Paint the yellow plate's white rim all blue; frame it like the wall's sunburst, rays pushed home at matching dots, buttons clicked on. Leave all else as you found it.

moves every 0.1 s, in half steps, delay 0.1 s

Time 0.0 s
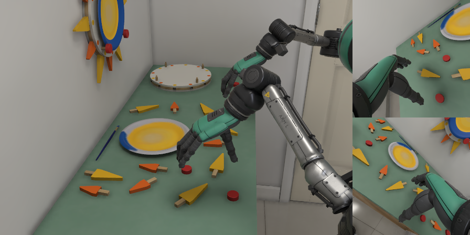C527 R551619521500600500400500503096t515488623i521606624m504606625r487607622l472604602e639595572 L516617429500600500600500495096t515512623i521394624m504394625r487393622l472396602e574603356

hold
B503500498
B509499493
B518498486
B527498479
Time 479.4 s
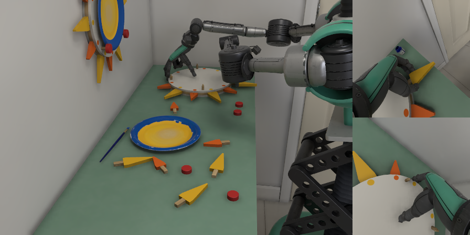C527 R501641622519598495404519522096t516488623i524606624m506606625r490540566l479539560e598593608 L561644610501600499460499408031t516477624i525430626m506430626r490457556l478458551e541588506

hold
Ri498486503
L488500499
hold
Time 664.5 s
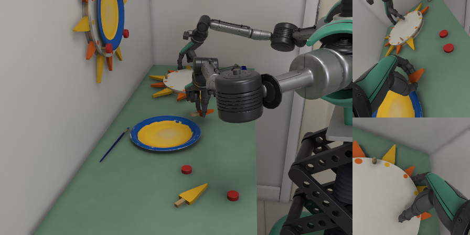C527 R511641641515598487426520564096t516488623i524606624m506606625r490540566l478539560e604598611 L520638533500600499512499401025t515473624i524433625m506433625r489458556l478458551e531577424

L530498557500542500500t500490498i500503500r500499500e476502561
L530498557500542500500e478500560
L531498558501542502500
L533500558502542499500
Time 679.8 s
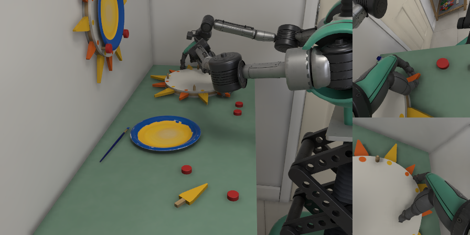C527 R515640640515598488426519564096t515488623i523613621m506606625r490540566l478539560e609601613 L545645585504600501412504453009t521467622i522444625m510442624r490459557l479460552e533590494

R505502487i502479507 L487496515t496468483l500499499
R505502487i502477507 L486496516t495468484i496522489
R506502486i502474508 L485496519t499466482i496520490r500499499
R506506486i502472508 L483496520
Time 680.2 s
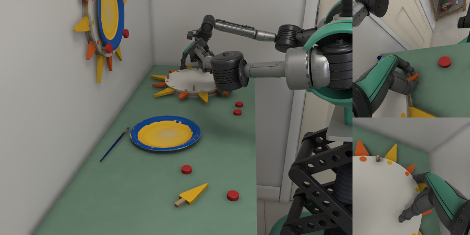C527 R515640639514598488426518565096t515488623i523614621m506608625r490540566l478539560e609601613 L544645586504600501412504453007t523466622i523444625m507442623r490458556l478458551e535590496

Ri502470508 L479496521
Ri502469509m500497500 L479496521
Ri502468509 L479496521
R505512482i502467509 L480496519
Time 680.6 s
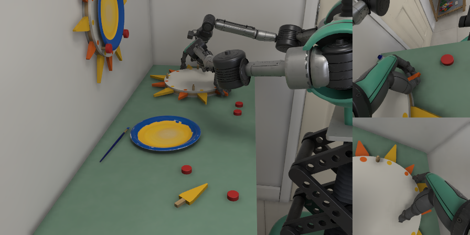C527 R515639640513599489426517565096t515488623i523614621m506608625r490540566l478539560e610601614 L543645588505600501411504454007t529465622i525443625m507442624r490457556l478458551e537590499

Rm501497501
Ri502469507m501496501 Lt492466482
R505526496i500485502m503492502
Ri499490501m503489502
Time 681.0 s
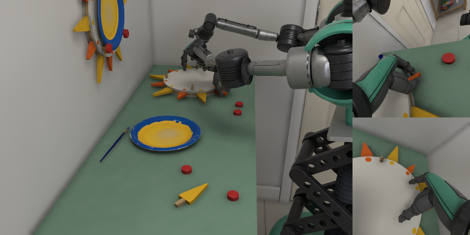C527 R515637638511599490425515564096t515488623i526593628m505613624r490540566l478539560e610601614 L542645589504600502411504454007t529465622i525444625m506442624r490457556l478458551e538589501

Ri499493501m503488502
Ri498495501m503487502
Ri498497501m503485502
Ri498499500m503483502
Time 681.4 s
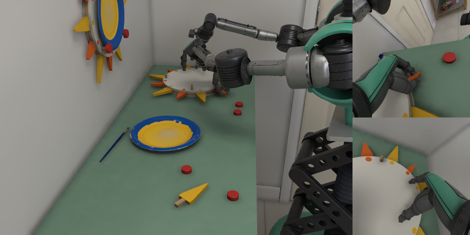C527 R515637638511599490425515564096t515488623i526594628m505614624r490540566l478539560e611601614 L542645589504600502412504454007t529465622i525444625m506442624r490457556l478458551e538589501

Ri497501500m503481503
Ri497504499m504480503
Ri497506498m504478503
Ri496508498m504476503
Ri497509497m504474503
Ri497510497m504473503
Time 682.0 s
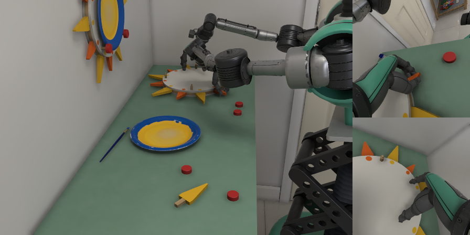C527 R515638638511599490425515564096t515488623i524596627m505615623r490540566l478539560e611601614 L542645589504600502412504453007t529465622i524444625m506442624r490457556l478458551e538589501

Ri498509497m503471503
Ri499509497m503470503
Rm502468503
Ri501503499m502467503
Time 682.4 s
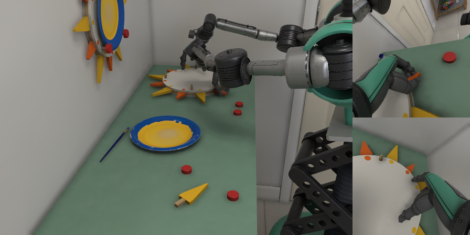C527 R515638639511599491425515564096t515488623i521607624m507614623r490540566l478539560e611601614 L542645589504600502412504454007t529465622i524444625m506442623r490457556l478458551e538589501

Rm501466503
Ri502500500m501465502
Ri502498501m500464502
Ri501497501m500463502
Ri501497501m500462501
Ri501497501
hold
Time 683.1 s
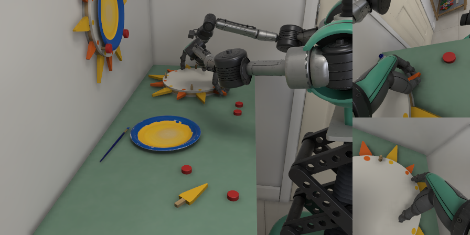C527 R515638639511599491425514564096t515488623i524607624m507611624r490540566l478539560e611601614 L542645589504600501412504454007t529465622i525444625m506442623r490457556l478458551e538589501

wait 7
Ri500499500
hold
hold
Ri500498501
Ri499497501m501463500
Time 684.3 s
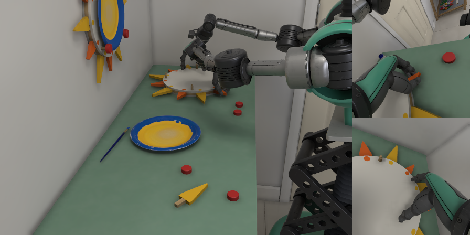C527 R515638639511599491425515564096t515488623i524605624m506610624r490540566l478539560e611601614 L542645589504600501411504454007t529465622i525444625m506442623r490457556l478458551e538589501

Ri499495501
Ri499495501
Ri500494502
Ri500493502m502464500
Ri500492502
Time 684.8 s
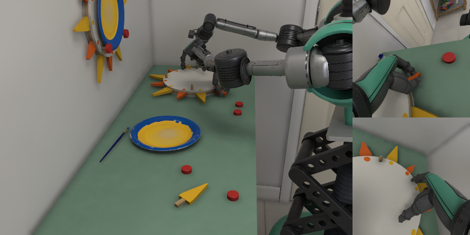C527 R515638639511599491425514564096t515488623i523604624m505610624r490540566l478539560e610601614 L542645589504600501411504454007t529465622i525444625m506442623r490457556l478458551e538589501

Ri500491502
Ri500490502
Ri500490503m503465500
Ri500489503
Ri500489503
hold
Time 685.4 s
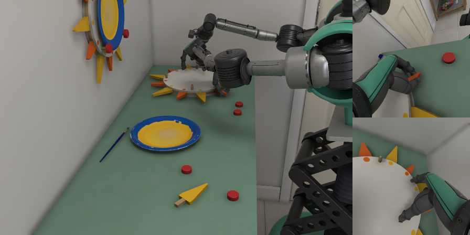C527 R515638639511599491425514565096t515488623i524602626m506608625r490540566l478539560e611601614 L542645589504600501411504454007t529465622i525444625m506442624r490457556l478458551e538589501

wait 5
Ri499491502
hold
hold
Rm503466500
Ri500492502
hold
hold
hold
Ri499493501
hold
Ri499494501
hold
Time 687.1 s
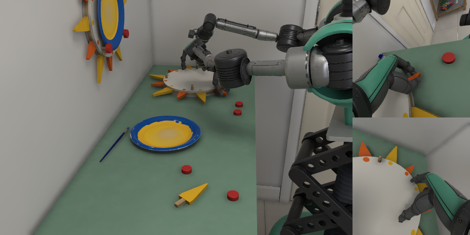C527 R515638639511599491425514565096t515488623i524601625m506608625r490540566l478539560e611601614 L542645589504600501411504454007t529465622i525444625m506442623r490457556l478458551e538589501

Ri499493502
Ri499492502
Ri498491502m503465499
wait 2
Ri498491502
Ri498490502
hold
R506522486 L491496509t496475489i496515494m499512494
R505516491494498492500 L497498504501498502500t498492498i499504499m500504499
R501508497496498495500 L502498499500500500500t500501500i500499500m500499500
R500500500496498497500m503467499 L504498498t499501500i500499500m500499500
R500488500497498499500 L504498498t499501500i500498500m500498500
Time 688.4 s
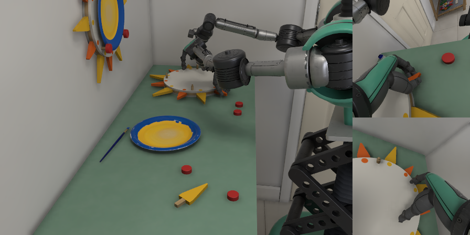C527 R514638640510599491425514565096t515488623i524595627m507602626r490540566l478539560e610601614 L542645588504600501411504454011t530467622i525442625m507441624r490457556l478458551e537589500

R501464497i498498500m502474498 L506490495t499501500i500498500m500498500
R494442492i500505499m501479498 L507480492t495505500i500491499m500493500r500501502l500501501e490486489
R473442486498496496500i501512498m500517501 L507470492t490512501i500486500m500487501r500501504l500501503
R449462478497494495500i501512498m500527501 L507464492500498500500t488506502i499494500m500495501r500501503
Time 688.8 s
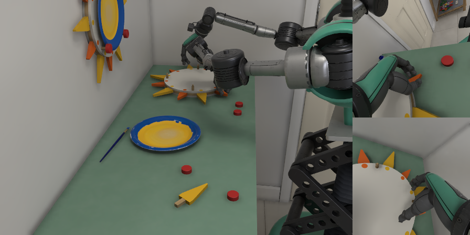C527 R514630640511599490425514564082t515488623i522594627m509576625r490540566l478539560e609599614 L543642587504600502411504454019t528471622i525437625m507436624r490458556l478459551e536589498

R430490470496492493500i501509498m499526500 L504448485500490500500t490507502i499493501m500493501r500501506l501501505
R426506467496490495500m497514499 L495440471500478500500t494508501i499491500m500491500
R439512470498492496500 L485454438500472500500t497508500i500489500m500490500e452476407
R458508478499494498500 L476478405498468501500r500500502l500500502e451484377
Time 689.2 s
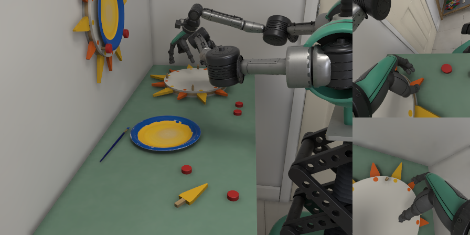C527 R500628634515598488422520559096t515488623i524605624m507605626r490540566l478539560e595590606 L543633583503600502416504445042t517482625i524425626m507425625r490459563l479460556e531584491

R480504490 L473494386498466501500t499503500i500497500r500500502e460490359
R492500497 L472500384500466500500r500500502l500500502e475492358
L473502386500468500500r500500502
L473502386497468499500
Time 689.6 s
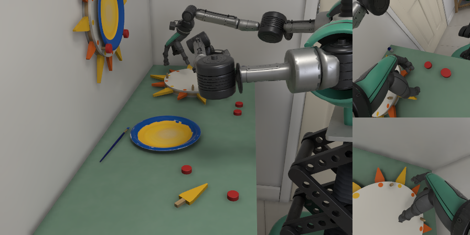C527 R496629632516598488421520557096t516488623i524606624m506606626r490540566l478539560e589585600 L538631561502600503431503427051t516486624i524420625m507421625r490459565l478460558e523581465

L473500386497466499500l500500501
L471500387497466499500e527486373
L471502387498466501500m500499500l501501501e538484377
L471500387498466501500e548484381
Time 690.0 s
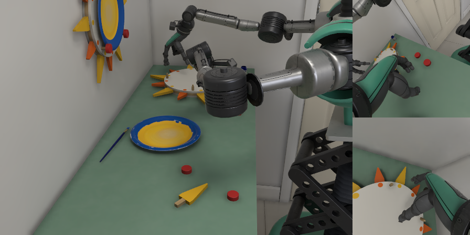C527 R496629632516598488421520558096t516488623i524606624m506606626r490540566l478539560e589586600 L532631539502600502450503413051t515486625i524420625m507421625r490459566l478460559e525580438

L473502386497466499500e558490387
L471500385497468499500e568488393
L471502385498468501500
L473502386498466501500
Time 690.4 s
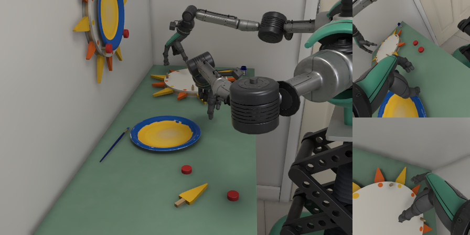C527 R496629632516598488421520558096t516488623i524606624m506606626r490540566l478539560e589586600 L526632516501600502472502404051t515486625i524420625m507420625r490459566l479461560e537577414

L473502386497466499500
L471500387497466499500
L469500386497466499500
L471500387497466499500
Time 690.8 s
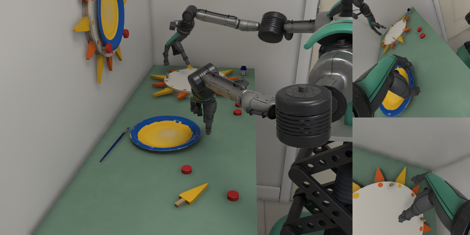C527 R496629632516598488421520558096t516488623i524606624m506606626r490540566l478539560e589586600 L520632493500600502495502400051t515486625i524420625m507420625r490459566l479461560e555575397

L471500387497468499500
L471502387497468499500e586492467
L471502385496466502500e582496476
L471502387498466501500
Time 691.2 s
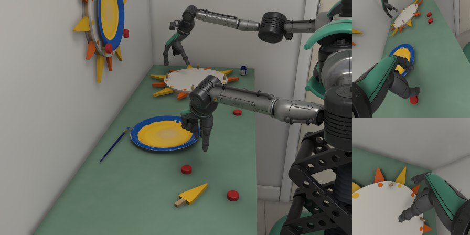C527 R496629632516598488421520558096t516488623i524606624m506606626r490540566l478539560e589586600 L514632470501600501519501402051t515486625i524420625m507420625r490459566l479461560e573571389

L471500387497466499500
L472500389497466499500
L472500393497468499500
L475500403497472499500e540500496
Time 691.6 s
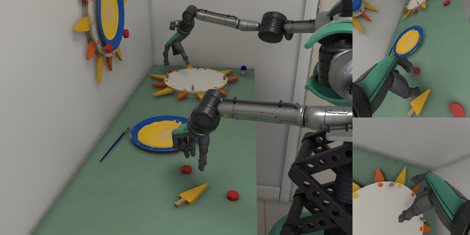C527 R496629632516598488421520558096t516488623i524606624m506606626r490540566l478539560e589586600 L508632448500600500542500409051t515486625i524420625m507420625r490459566l479461560e587570386

L482500427497478499500
L489500450498484501500
L491500469500490500500
L495500476500494500500
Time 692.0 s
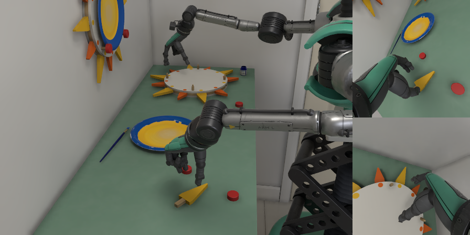C527 R496629632516598488421520558096t516488623i524606624m506606626r490540566l478539560e589586600 L505632434501600499554499416051t515486625i524420625m507420625r490459566l479461560e593570385

hold
hold
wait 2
L500500500
hold
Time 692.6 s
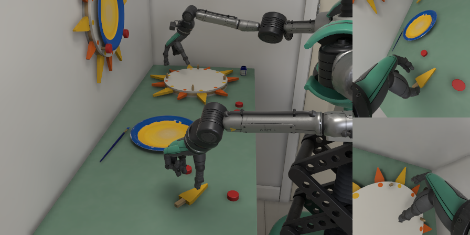C527 R496629632516598488421520558096t516488623i524606624m506606626r490540566l478539560e589586600 L504633432501600499556499417051t515486625i524420625m507420625r490459566l479461560e594570385

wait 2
L500526500
L500550500
L500558500
L500548500
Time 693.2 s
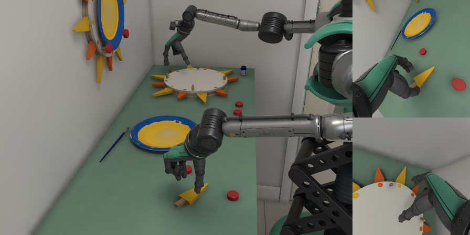C527 R496629632516598488421520558096t516488623i524606624m506606626r490540566l478539560e589586600 L504637432501600499556499417051t515486625i524420625m507420625r490459566l479461560e593570385

L500538500
L502528499
L500516500
hold
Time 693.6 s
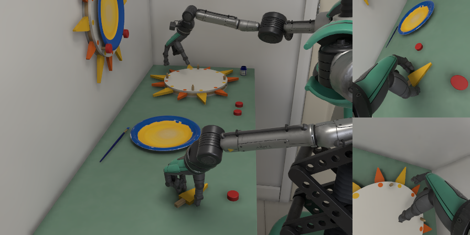C527 R496629632516598488421520558096t516488623i524606624m506606626r490540566l478539560e589586600 L504646432501600499556499417051t515486625i524420625m507420625r490459566l479461560e590571385

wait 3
Lm499500501
hold
Lt500499500i500501500m499501501
Lt500493500i500507500m500506500
L502504499t500488500i500512500m500511500
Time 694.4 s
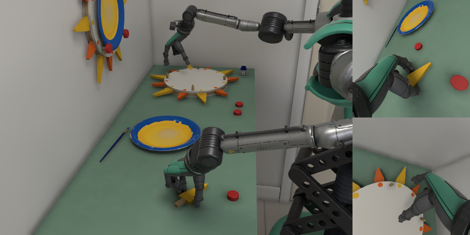C527 R496629633516598488421520558096t516488623i524606624m506606626r490540566l478539560e589586600 L504646432501600499555499417050t515486625i524421625m506421625r490459566l479461560e590571385

Lt499488500i500512500m500512500
Lt500489500i500512500m500512500
Lt500499499i500501499m500501499
Lt501494498i499501499m500502498r500500499l500500499
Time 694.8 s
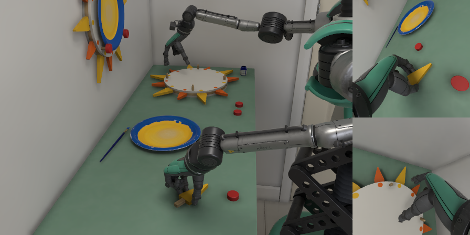C527 R496629633516598488421520558096t516488623i524606624m506606626r490540566l478539560e589586600 L504646432500600500556500417033t515478625i524431626m506430626r490459566l479461560e590571385

Lt501489497i499502499m500503498r500500497l500500497
Lt502488497i499504499m500505498l501500497
R500500500 L499502498t501488498i499506499m500506499r500500497
R504514498500502500500 L501484502500504500500t501489498r500500497l501499497
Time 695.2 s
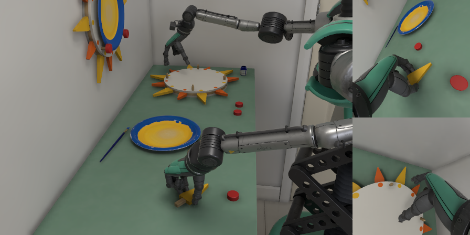C527 R496629632516598488421520558096t516488623i524606624m506606626r490540566l478539560e589586600 L504646432501600500556499417033t516477624i524429625m506429625r490459563l479461557e590571385

R507532496500504500500 L504456509500508500500m500507498
R507548496 L514450542500514500500r500500497
R504554498 L528468580497518499500t500492498i500504499m500505498r500500497l500500498e491500500
R505546496 L536488605499522498500t500492499m500504499l500500498
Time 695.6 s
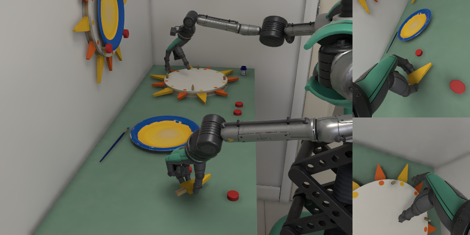C527 R497636632516598488422520559096t516488623i524606624m506606626r490540566l478539560e590590601 L506639437500600500550499413032t516477624i524430625m506429625r490459560l479460555e591570385

R507528492 L537496611500522500500r500499497l500500498
R508512494 L538498613500522500500l500499499
R505504497 L538498615500520500500i499503500l500499499
L538498615502520499500
